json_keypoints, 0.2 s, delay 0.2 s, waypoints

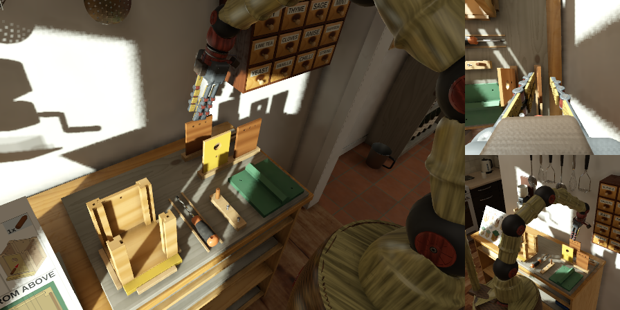R 705 -140 204, 16 21 -96, 97 -23 11, 36. Base. Camera 169 435 739, 41 -62 -67, -78 -62 10
{"arm": {"points": [685.3, -166.2, 319.9, 677.8, -134.0, 201.2, 731.5, -146.8, 207.3]}, "base": [0.0, 0.0, 0.000]}

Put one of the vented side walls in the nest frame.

{"arm": {"points": [685.0, -165.2, 318.2, 677.7, -133.5, 199.4, 731.4, -146.3, 205.7]}, "base": [0.1, 0.1, 0.000]}
